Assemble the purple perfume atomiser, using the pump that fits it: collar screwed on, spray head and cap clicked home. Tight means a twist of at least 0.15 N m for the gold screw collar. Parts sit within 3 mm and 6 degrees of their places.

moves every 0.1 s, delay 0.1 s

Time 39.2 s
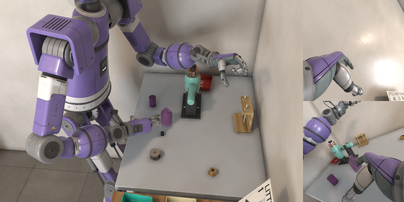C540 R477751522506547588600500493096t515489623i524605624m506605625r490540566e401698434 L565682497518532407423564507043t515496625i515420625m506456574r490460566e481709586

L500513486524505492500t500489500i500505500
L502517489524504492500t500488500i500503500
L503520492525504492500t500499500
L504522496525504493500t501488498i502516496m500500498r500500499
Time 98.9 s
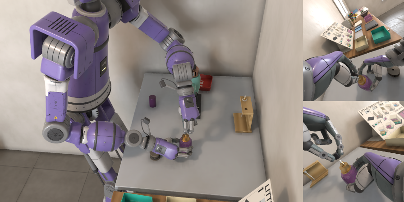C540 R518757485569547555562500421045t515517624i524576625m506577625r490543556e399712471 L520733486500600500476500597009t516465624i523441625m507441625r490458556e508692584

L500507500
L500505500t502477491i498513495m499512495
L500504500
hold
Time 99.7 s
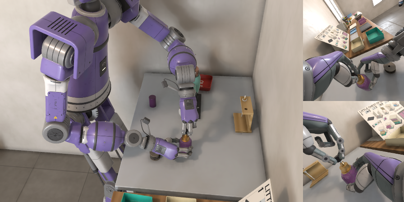C540 R518757485569547555562500421045t515517624i524577625m506577625r490543556e399712471 L519735487499600500486500599006t516464624i525444625m505443625r490457556e509691584

L502506500500546501500
L501506500499546501500
L501506500499547501500
L501506500500547501500
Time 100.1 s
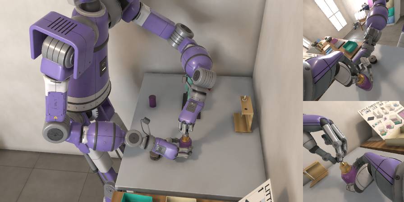C540 R518757486569547555562500421045t515517624i524577625m506577625r490543556e399712471 L520736487499600500559501580006t517464624i525444625m505443625r490457556e518683576

L500506499500547500500
L500506499500547500500
L500506500500548501500
L499506500500547501500
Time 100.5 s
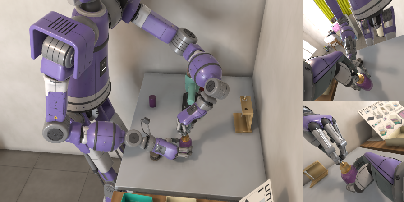C540 R518757486569547555562500421045t515517624i524577625m506577625r490543556e399712471 L520737486498600500597502522005t518464624i525444625m505443624r490457556e520678557

L499506500500543500500t499477490m501509496
L500505500500528500500
L500504500
Lt498478491
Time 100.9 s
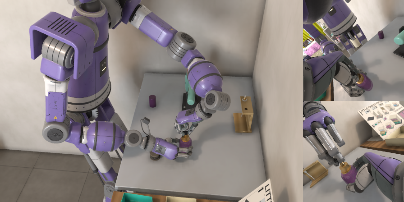C540 R518757485569547555562500421045t515517624i524577625m506577625r490543556e399712471 L520737486497600501596503473005t518463624i525443625m505443624r490457556e517674540

hold
Rt504530492
Re501500496
Re501500492
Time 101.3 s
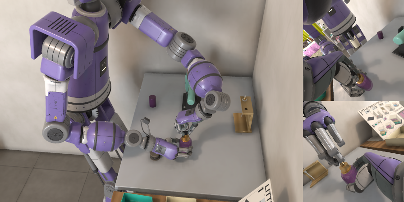C540 R518757486569547555562500421045t515517624i524577625m506577625r490543556e399712471 L520737486497600501596503473005t518464624i525443625m506443624r490457556e517674540

Rt502523495i499488498m499489497e501499492 Lt497483494i497509497m500506498
Rt501508499i500496499m500496499 L500502500500501499500t499494498i499503499m500502499
R500500500t500499500i500501500m500501500 L501500499500503499500t500501500i500499500m500499500
Rt500499500i500501500 L500500499500503500500t500501500
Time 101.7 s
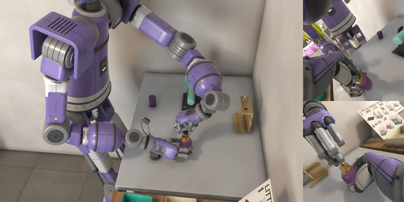C540 R518757485569547555562500421046t515516624i524577625m506577625r490543556e400712469 L520737486498600501596502472007t518464624i525442625m505442624r490457556e517673540

Rt500499500i500502500m500502500 L500501500500503500500t500502500i500499500m500499500
R499500499t500498500i500502500m500502500 L500501500500503500500t500502500i500499500m500498500
Rt500494500i500505500m500505500r500499502 L500499501500502500500t499506500i500494500m500494500r500501501
R499500499t500490500i500510500m500510500r500499505 L500491505t498507500i500491499m501490500r500501505
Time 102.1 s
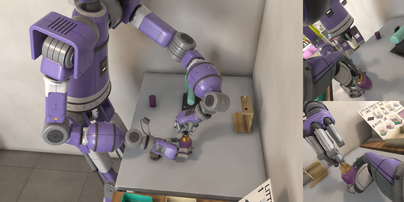C540 R518757485569547555562500421052t515513625i524580625m506580626r490543556e400712469 L520737486498600501595502468012t518467624i526440625m505440624r490457556e517673538

R498499499t500487500i500515500m500514500r500498506 L499485511i498493500m501491501r500503507e513492517
R490493493i500511500m500510500r500498506 L497495526t498503500m501496501r500502507e516495531
R481488487i500505500r500499505 L495509540500499501500e513505544
R474483488 L494506549500498501500m500501500r500500503e512507554
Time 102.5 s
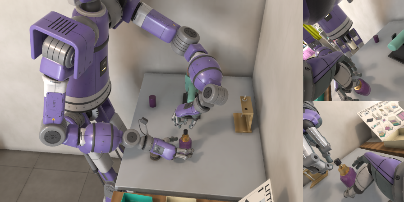C540 R516755484569547555562500421077t515501625i524594625m506593626r490540562e398711467 L519734492499600501595502467027t516473624i524432625m506431625r490460563e521671546

R473479495r500500502 L494494550
R478477516498499499500 L494485549501499500500
R485478537496496498500 L494481548501499500500
R489482547490490496500 L495476547500499501500
